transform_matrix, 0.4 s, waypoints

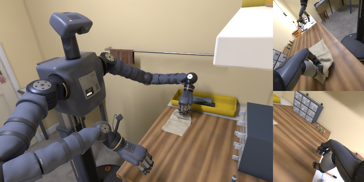R 463 -178 215, 13 17 -98, 99 4 13, 34, tips 15 23 124, 21 71 125, 4 71 125, -12 72 121, -28 74 109. L 533 300 174, -7 -1 -100, 7 100 -2, 0, tips 12 -44 122, 18 -56 126, 4 -57 125, -13 -49 122, -27 -52 109. Base. Camera 670 -590 768, -40 81 -44, 91 41 -8
right matrix: -0.062 0.990 0.125 0.463 0.985 0.041 0.165 -0.178 0.158 0.133 -0.978 0.215; gripper: 0.034; thumb: 0.015 0.023 0.124; index: 0.021 0.071 0.125; middle: 0.004 0.071 0.125; ring: -0.012 0.072 0.121; little: -0.028 0.074 0.109
left matrix: -0.995 0.069 -0.073 0.533 0.070 0.997 -0.010 0.300 0.072 -0.015 -0.997 0.174; gripper: 0.000; thumb: 0.012 -0.044 0.122; index: 0.018 -0.056 0.126; middle: 0.004 -0.057 0.125; ring: -0.013 -0.049 0.122; little: -0.027 -0.052 0.109
base: 0.000 0.000 0.000

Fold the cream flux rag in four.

right matrix: -0.062 0.990 0.125 0.463 0.985 0.041 0.165 -0.178 0.158 0.134 -0.978 0.216
left matrix: -0.995 0.070 -0.066 0.534 0.070 0.998 0.002 0.298 0.066 -0.003 -0.998 0.183; thumb: 0.018 -0.064 0.112; index: 0.020 -0.038 0.119; middle: 0.005 -0.050 0.122
